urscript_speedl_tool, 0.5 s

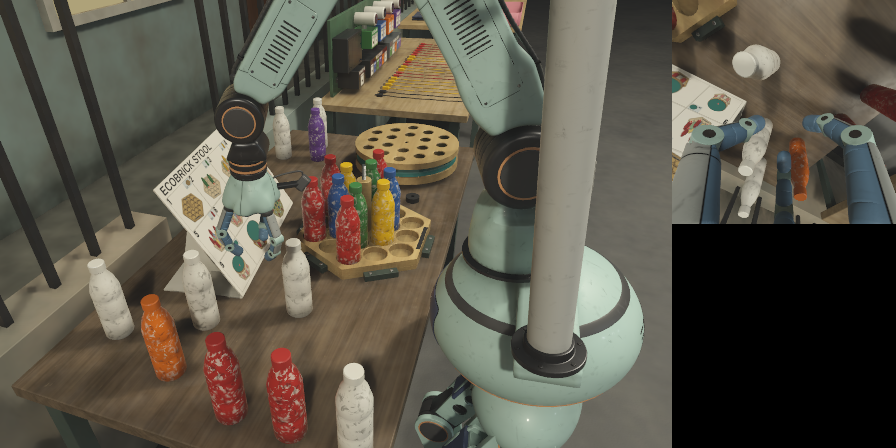R -160 502 728, -4 100 6, -23 4 -97, 49, tips 0 -33 147, 28 16 146, -28 16 146. Base. Camera 724, -2 54 84, 100 4 0

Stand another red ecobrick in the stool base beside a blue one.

speedl(in_tool([-0.006, 0.232, -0.001, -0.04, 0.06, 0.12]), a=5)
rq_move(166)
set_thumb([0.000, 0.000, 0.000])
set_index([0.000, 0.000, 0.000])
set_middle([0.000, 0.000, 0.000])
set_base([0.000, 0.000, 0.000])
